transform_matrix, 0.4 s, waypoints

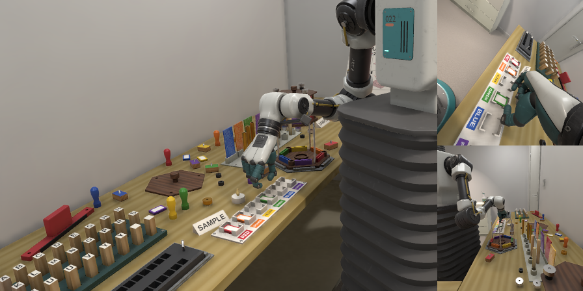R 301 -235 50, 0 0 -100, 87 48 0, 23, tips 17 20 106, 16 73 108, 6 43 74, -10 40 66, -22 39 60. Base. Camera 835 740 546, -37 -87 -32, -90 42 -10
matrix: -0.485 0.875 0.004 0.301 0.875 0.485 -0.001 -0.235 -0.003 0.003 -1.000 0.050; gripper: 0.023; thumb: 0.017 0.020 0.106; index: 0.016 0.073 0.108; middle: 0.006 0.043 0.074; ring: -0.010 0.040 0.066; little: -0.022 0.039 0.060
base: 0.000 0.000 0.000

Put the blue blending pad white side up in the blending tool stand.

matrix: -0.484 0.875 0.005 0.301 0.875 0.484 -0.001 -0.235 -0.004 0.003 -1.000 0.050; thumb: 0.016 0.020 0.106
base: 0.002 0.001 -0.152
